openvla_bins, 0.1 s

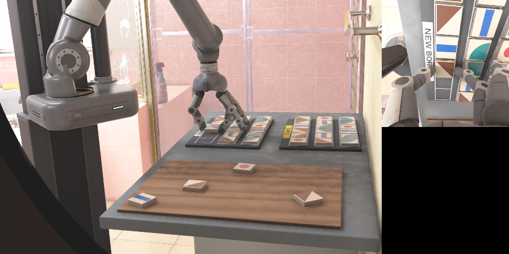R 72 -11 1669, 7 96 26, 96 0 -29, 43, tips 0 -35 176, 30 107 171, 0 31 178, -30 106 171. Base. Camera 472, -6 -96 -26

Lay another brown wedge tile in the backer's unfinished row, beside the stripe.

128 129 128 128 128 128 46 128 128 128 128 128 128 128 128 128 128 128 128 128 128 128
